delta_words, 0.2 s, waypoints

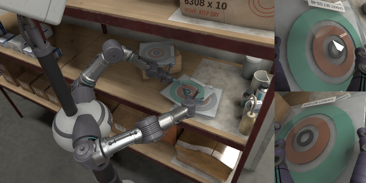R 184 833 795, 29 41 86, 83 34 -44, 83, tips 0 -50 96, 8 49 97, -8 59 92. L 126 828 887, 78 63 5, 40 -43 -81, 83, tips 0 50 96, 8 -52 96, -8 -58 92. Camera 2033, -8 70 71, 99 11 0

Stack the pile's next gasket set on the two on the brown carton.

R up 17 away 1 tipaway 0 close 6t500500500i500500500m500483507 L up 16 near 1 tipaway 0 close 5t500500500i500504502m500515507
